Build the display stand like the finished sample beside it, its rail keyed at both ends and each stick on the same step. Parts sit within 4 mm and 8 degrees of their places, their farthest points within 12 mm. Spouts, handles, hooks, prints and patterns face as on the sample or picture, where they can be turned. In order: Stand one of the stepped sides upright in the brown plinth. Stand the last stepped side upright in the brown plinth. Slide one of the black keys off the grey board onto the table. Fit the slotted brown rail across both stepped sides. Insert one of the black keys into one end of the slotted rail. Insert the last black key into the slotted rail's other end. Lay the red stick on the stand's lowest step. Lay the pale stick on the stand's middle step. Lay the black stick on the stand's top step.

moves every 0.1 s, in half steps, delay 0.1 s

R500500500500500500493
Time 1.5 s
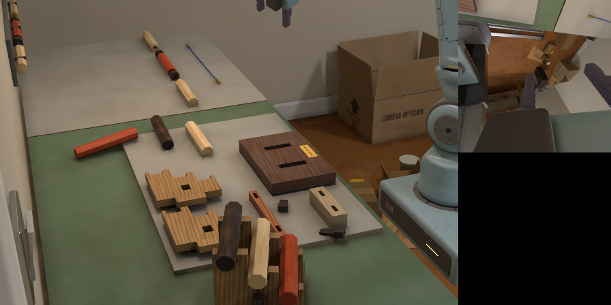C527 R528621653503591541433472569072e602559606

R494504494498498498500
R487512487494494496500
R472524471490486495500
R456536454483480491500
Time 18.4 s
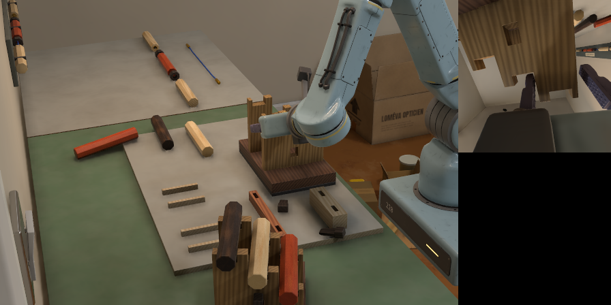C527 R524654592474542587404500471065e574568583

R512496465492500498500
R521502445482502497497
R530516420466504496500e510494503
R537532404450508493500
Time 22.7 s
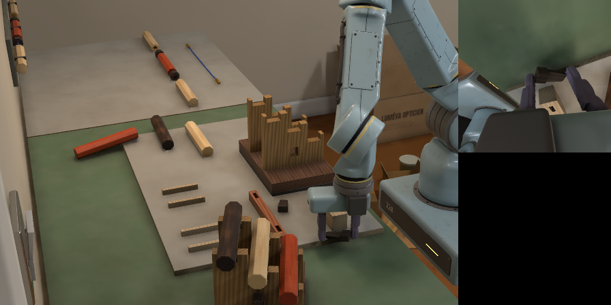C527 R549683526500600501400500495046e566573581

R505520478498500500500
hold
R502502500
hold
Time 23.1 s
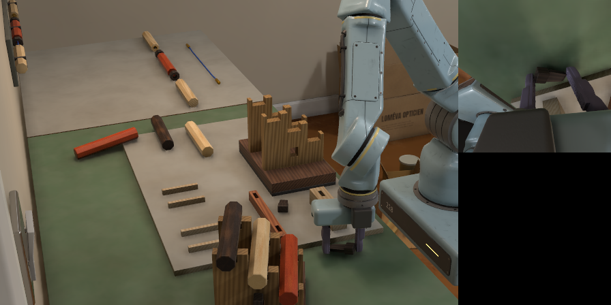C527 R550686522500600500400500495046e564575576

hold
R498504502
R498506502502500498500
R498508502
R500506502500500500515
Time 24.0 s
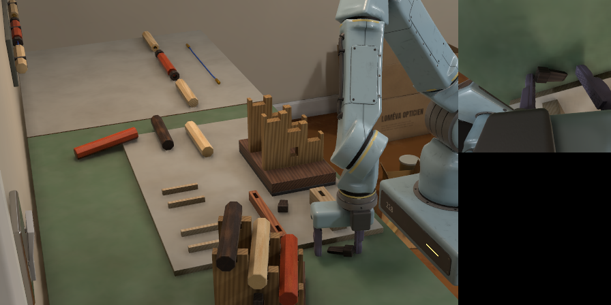C527 R550688523500600500400500495061e563576576

R506494500
R510486499
R506470500
R496458502504498500500
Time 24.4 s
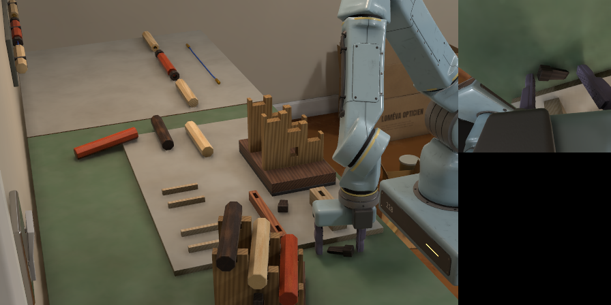C527 R551686523500600500400500495062e564575576

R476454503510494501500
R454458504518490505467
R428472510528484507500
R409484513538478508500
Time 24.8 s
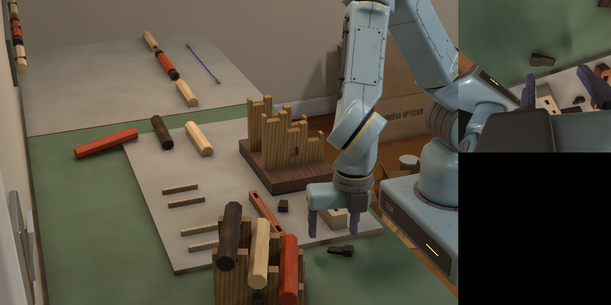C527 R546677524498600508400499491060e567573578

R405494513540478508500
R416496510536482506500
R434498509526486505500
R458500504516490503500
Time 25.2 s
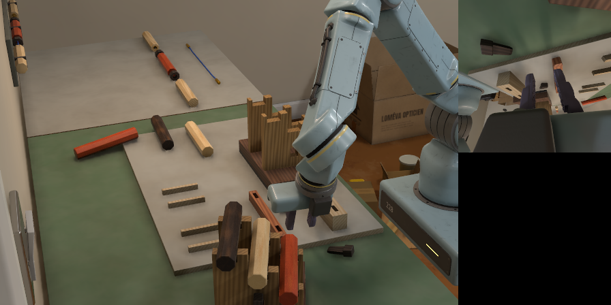C527 R527674526491594534403499476029e560580570

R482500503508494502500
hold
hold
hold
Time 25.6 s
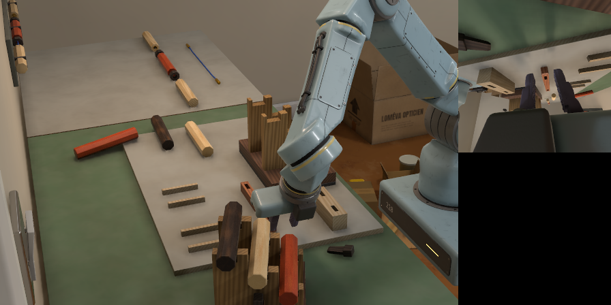C527 R521674527488591540404500471029e558582567

hold
R497500510
R489500525
R480500547
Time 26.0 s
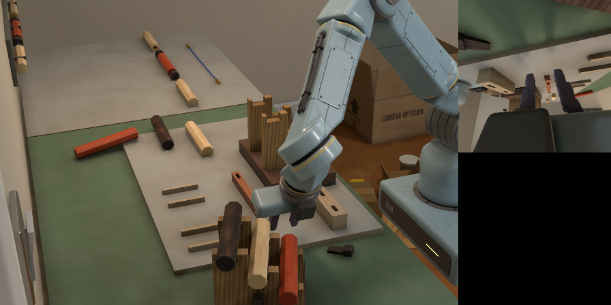C527 R521674528488591540404500471029e558582567

R475500561e496488540
R474500569e496488544
R472500568
R481498551
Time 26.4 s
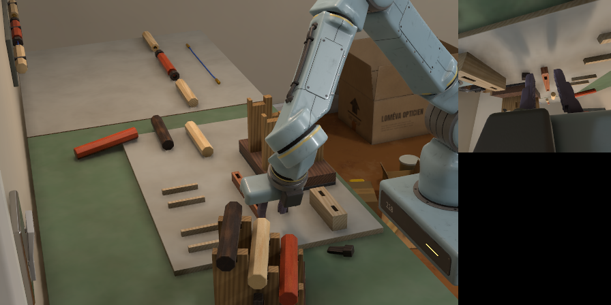C527 R516674540488591540404500471029e558579575

R488500533502500500500
R495500514
R498500504
hold
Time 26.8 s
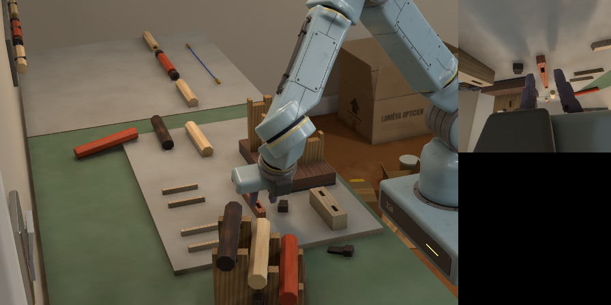C527 R513674548488591541404500471029e558578579

hold
R498506502
R496512506500500502500
R495522512
R493530516
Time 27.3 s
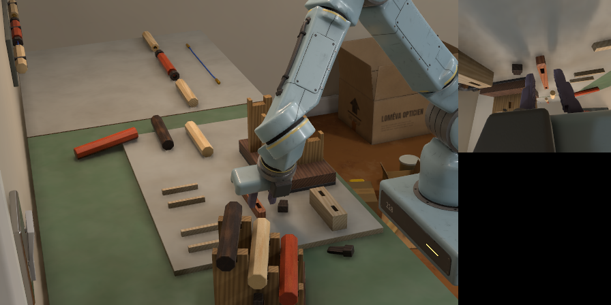C527 R513676549487590541404500471029e557578579

R491534517
R491530513
R494520508
R496512504500500500471
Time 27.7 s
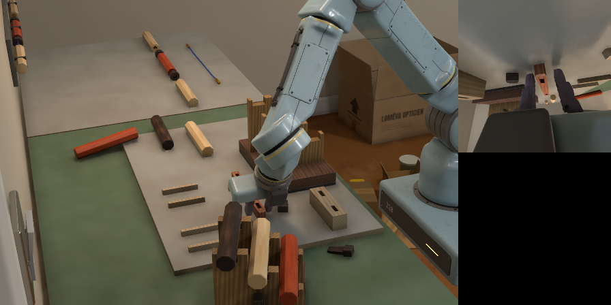C527 R511682552487590541404500471029e554581579

hold
R498502500
hold
R500500500
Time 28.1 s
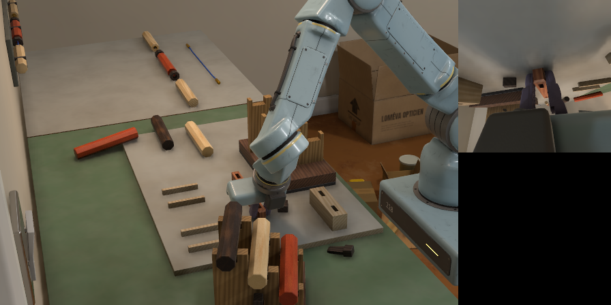C527 R510684552487590541404500471016e553582579

hold
hold
R502492498
R508484492
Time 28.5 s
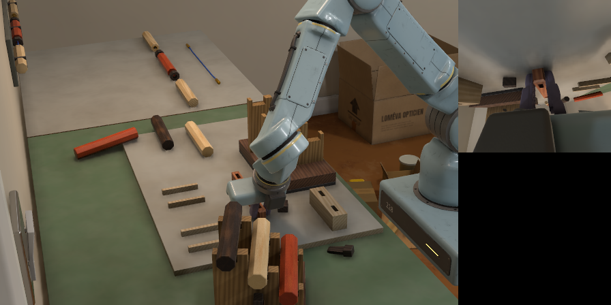C527 R510684552487590541404500471015e553582579

R521470477
R536462462
R557454445
R575456438
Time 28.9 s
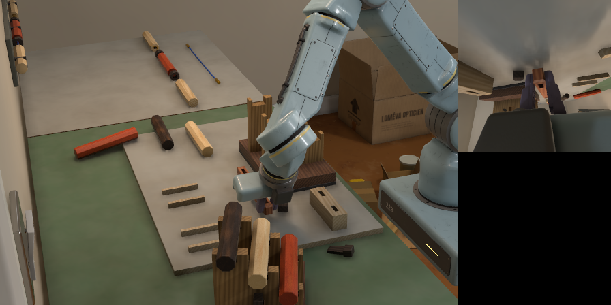C527 R515678548487590541404499471015e557579578

R586464455
R587476483e544472504
R577488518
R562500543
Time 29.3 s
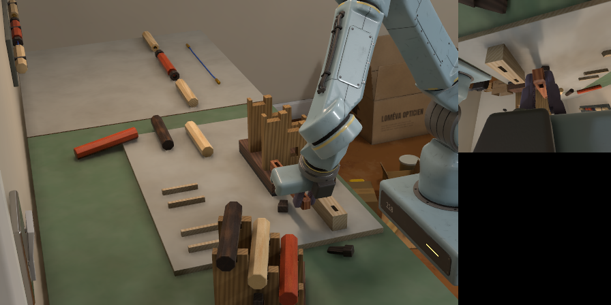C527 R533670539487590541404499471015e568573575

R540506546
R522506535
R509504520500500498500
hold
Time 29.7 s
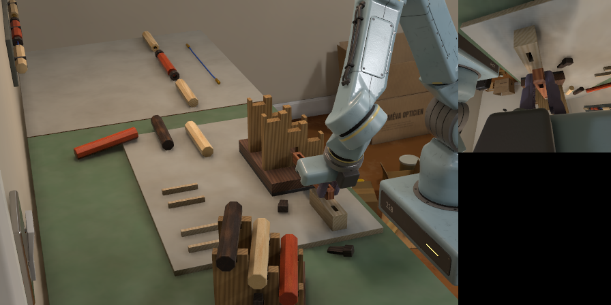C527 R542671547487590541404499471015e575568580

hold
hold
R498500502
R496500504
R495500510500502500500
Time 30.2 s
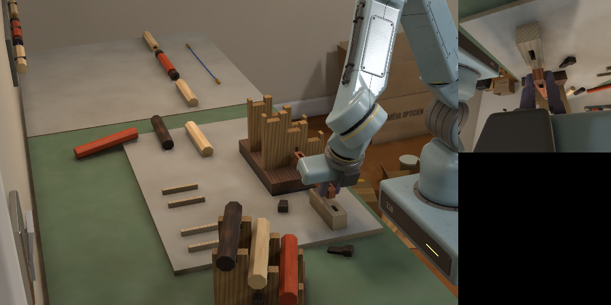C527 R543671548488591541404500471015e575568580

R495500514
R493500516
R493500518
R495500514
